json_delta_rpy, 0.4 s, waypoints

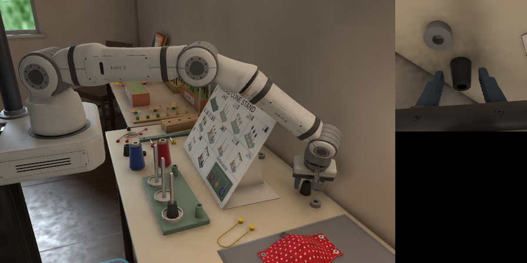R 748 -253 30, 22 38 -90, -86 50 1, 50. Base. Camera 156 -894 576, 31 86 -41, 94 -34 1

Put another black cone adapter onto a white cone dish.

{"arm": {"position": {"x": -0.6, "y": 0.2, "z": -0.4}, "grip": 0.18}, "base": {"forward": 0.1, "left": 0.0, "turn_left": 0.0}}
